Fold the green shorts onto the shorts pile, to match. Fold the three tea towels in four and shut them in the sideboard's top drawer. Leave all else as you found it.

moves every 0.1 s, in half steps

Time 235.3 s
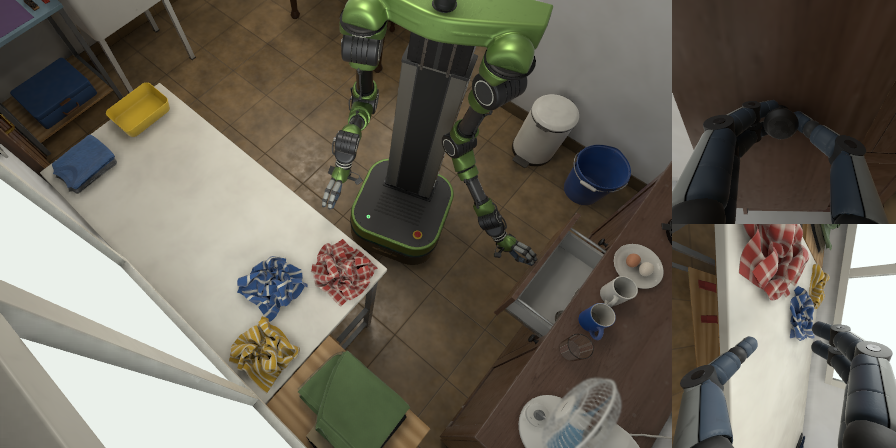C565 R481868439465547419482412457060t500461645i512539647m488538646e515862553 L679937408573502432498600501012t500516644i512486645m488487645e603863503

L466496536
L469496533
L474496529
L482496524
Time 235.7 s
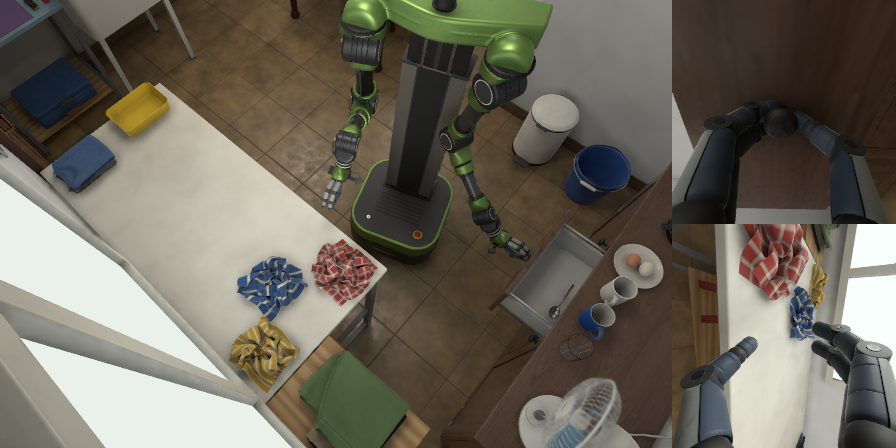C565 R481868440465547419482412457060t500461645i512539647m488538646e515862553 L674937412573502432498600501012t500516644i512486645m488487645e601862508

L487496518
hold
hold
hold
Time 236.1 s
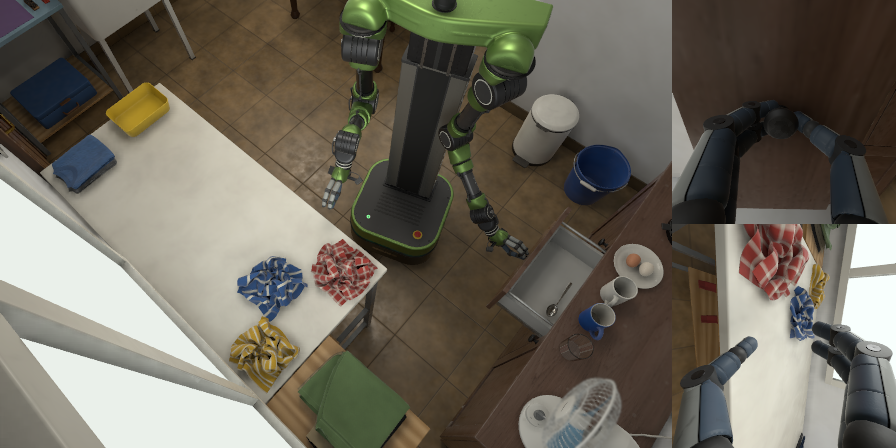C565 R481868439465547419482412457060t500461645i512539647m488538646e515862553 L672937414573502432498600501012t500516644i512486645m488487645e600862509

hold
L497496510
L493496512
L489496515
L488496516
L487496518
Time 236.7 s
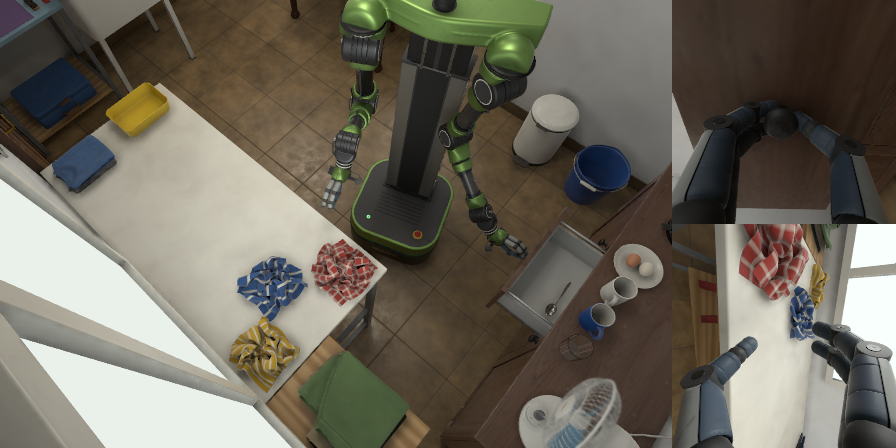C565 R481868439465547419482412457060t500461645i512539647m488538646e515862553 L671937415573502432498600501012t500516644i512486645m488487645e600862511

L487496518
L487496518
L487496518
hold
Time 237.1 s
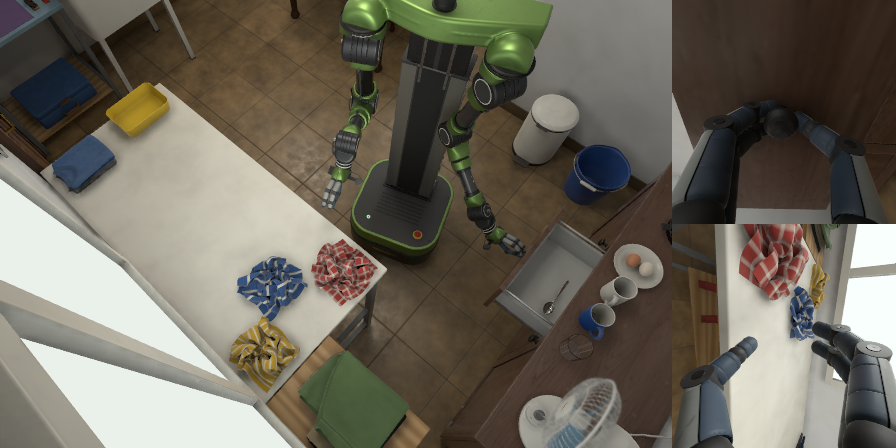C565 R481868439465547419482412457060t500461645i512539647m488538646e515862553 L669937416573502432498600501012t500516644i512486645m488487645e599861512

hold
hold
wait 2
B500499500
B499498500
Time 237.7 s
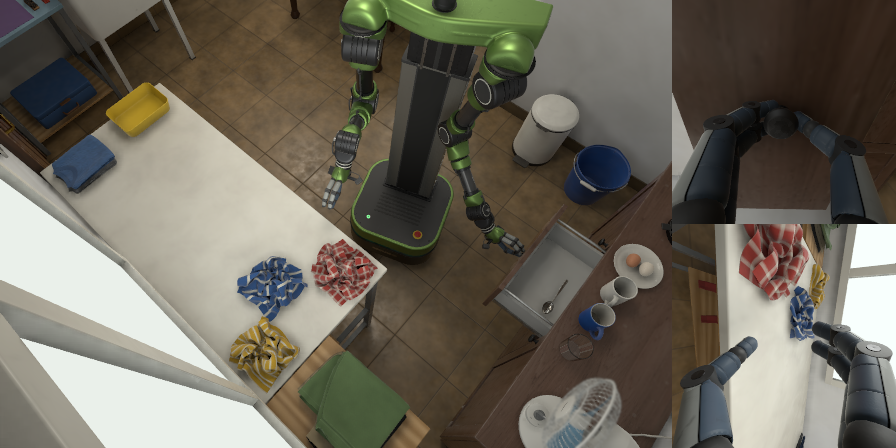C565 R481868440465547419482412457060t500461645i512539647m488538646e515862553 L669937417573502432498600501012t500515644i512486645m488487645e599861513

B499496500
B498494500
B498493500
B497492500
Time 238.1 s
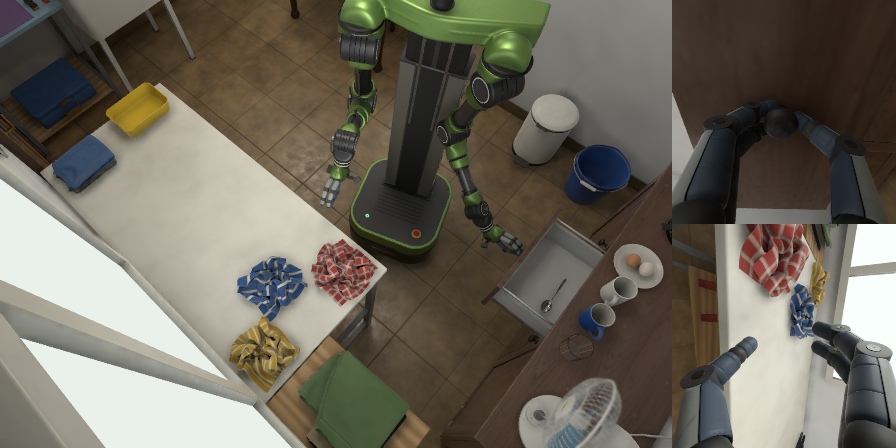C565 R479868441465547419482412457060t500461645i512539647m488538646e513862555 L667937418573502432498600501012t500516644i512486645m488487645e598861514

B497490500
B496489500
B496488500
B496487500
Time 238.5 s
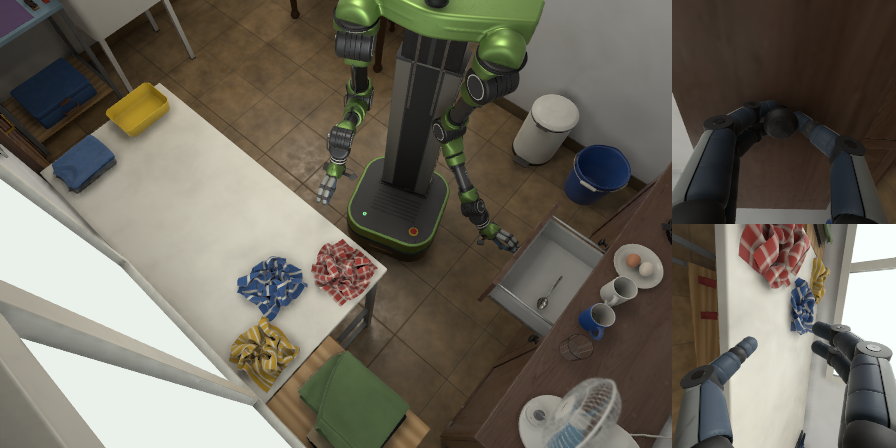C565 R475868444465547419482412457060t500461645i512539647m488538646e510862558 L664937422573502432498600501012t500515644i512486645m488487645e594861518

B495486500
B495486500
B495485500
B495484500
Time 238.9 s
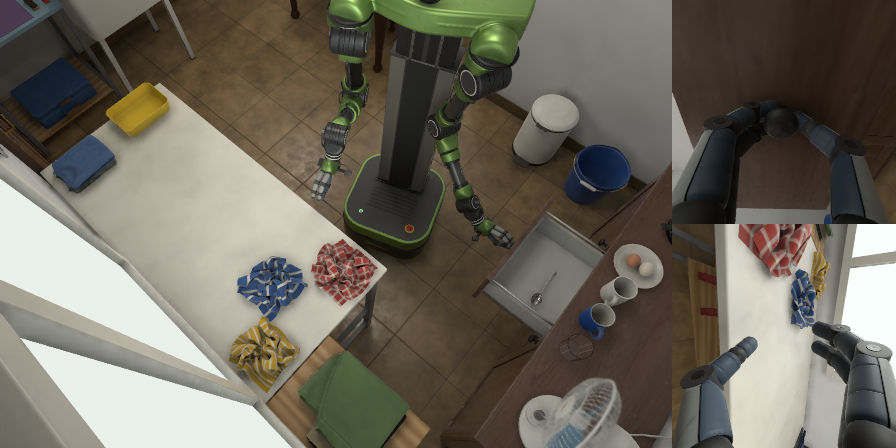C565 R470868449465547419482412457060t500461645i512539647m488538646e505862563 L659937426573502432498600501012t500515644i512486645m488487645e589861522

B495484499
B495484499
B495484500
B495485500
